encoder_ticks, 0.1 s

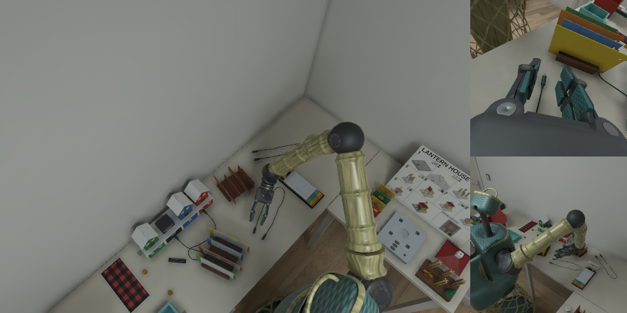R joints 127 20 11 111 23 -60 30, 552 -113 78, -53 66 -54, 78 63 0, 40. Torso joints 615. Camera 165 253 1568, 42 -27 -87, -53 -85 0
3489,2278,2172,3314,2306,1370,2387,40,615

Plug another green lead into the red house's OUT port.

3463,2274,2181,3318,2311,1397,2375,32,615
